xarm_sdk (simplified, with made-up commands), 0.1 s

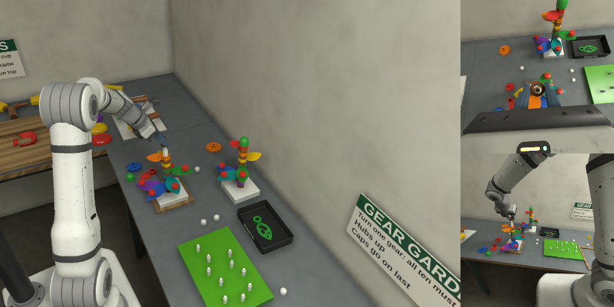R 462 409 281, 59 -7 -81, -11 -99 0, 30. Base. Camera 65 -543 1037, 46 63 -62, 83 -56 4
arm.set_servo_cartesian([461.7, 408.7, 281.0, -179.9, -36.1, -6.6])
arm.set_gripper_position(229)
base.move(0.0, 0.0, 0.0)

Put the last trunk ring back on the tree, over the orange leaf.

arm.set_servo_cartesian([461.4, 409.5, 263.3, -180.0, -36.1, -6.5])
arm.set_gripper_position(2)
base.move(0.2, 0.0, 0.0)
